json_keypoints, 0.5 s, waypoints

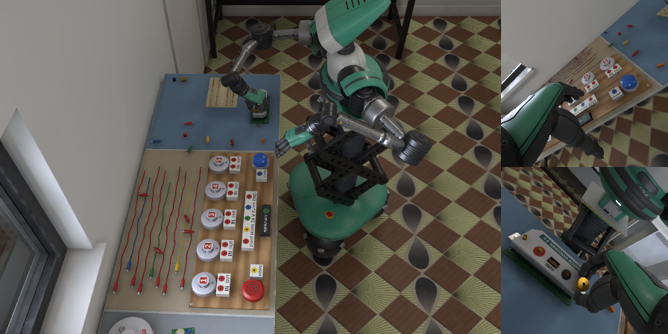R 412 -51 69, 0 -1 -100, -100 9 0, 30, tips 15 25 124, 24 69 126, 6 69 126, -10 41 65, -21 39 59. L 359 375 245, 0 0 -100, -97 26 0, 96, tips 15 12 123, 21 -106 124, 4 -106 125, -13 -107 122, -28 -104 102. Base. Camera 708 1504 1563, -10 -63 -77, -98 20 -4
{"right": {"points": [411.9, -50.6, 189.0, 437.0, -53.6, 69.1, 387.5, -48.9, 68.9], "thumb": [15.0, 24.8, 124.0], "index": [24.2, 69.5, 125.7], "middle": [6.4, 69.4, 125.6], "ring": [-9.7, 40.7, 65.3], "little": [-21.4, 39.1, 59.2]}, "left": {"points": [358.6, 374.5, 365.2, 302.7, 389.6, 245.1, 414.8, 359.9, 245.2], "thumb": [15.1, 12.0, 123.1], "index": [21.1, -105.7, 124.2], "middle": [4.0, -106.2, 125.3], "ring": [-12.5, -106.9, 121.5], "little": [-28.1, -104.4, 102.2]}, "base": [0.0, 0.0, 0.000]}

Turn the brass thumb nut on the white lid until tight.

{"right": {"points": [411.7, -50.6, 188.6, 424.1, -52.8, 68.7, 400.2, -50.1, 68.6], "thumb": [15.0, 35.8, 125.0], "index": [23.2, 59.4, 124.8], "middle": [6.4, 61.0, 124.7], "ring": [-9.8, 40.8, 65.6], "little": [-21.3, 39.1, 59.7]}, "left": {"points": [358.6, 375.1, 365.0, 302.7, 390.2, 244.9, 414.9, 360.5, 245.1]}, "base": [0.1, 0.0, 0.000]}
